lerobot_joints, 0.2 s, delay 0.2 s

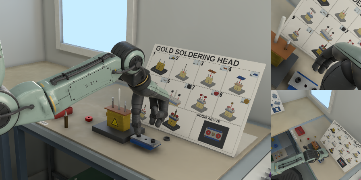R joints 6 -2 111 9 -73 -15, 552 2 935, 0 0 -100, 99 17 0, 65, tips 19 14 149, 31 98 150, 9 98 150, -13 48 79. Torso joints 787. Camera -101 -682 1360, 63 71 -32, 76 -65 4
{"j1.pos": 5.8, "j2.pos": -2.4, "j3.pos": 110.8, "j4.pos": 9.4, "j5.pos": -72.8, "j6.pos": -15.3, "grip.pos": 56, "thumb_x.pos": 19.4, "thumb_y.pos": 14.0, "thumb_z.pos": 148.7, "index_x.pos": 30.7, "index_y.pos": 97.8, "index_z.pos": 150.0, "middle_x.pos": 8.5, "middle_y.pos": 97.9, "middle_z.pos": 149.8, "ring_x.pos": -13.3, "ring_y.pos": 48.0, "ring_z.pos": 79.3, "t1.pos": 786.5}

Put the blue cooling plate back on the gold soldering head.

{"j1.pos": 5.7, "j2.pos": -3.1, "j3.pos": 105.4, "j4.pos": 9.7, "j5.pos": -66.6, "j6.pos": -16.3, "grip.pos": 53, "thumb_x.pos": 19.4, "thumb_y.pos": 17.0, "thumb_z.pos": 148.7, "index_x.pos": 30.7, "index_y.pos": 95.8, "index_z.pos": 150.0, "middle_x.pos": 8.5, "middle_y.pos": 95.9, "middle_z.pos": 149.8, "ring_x.pos": -13.4, "ring_y.pos": 48.2, "ring_z.pos": 78.9, "t1.pos": 786.5}
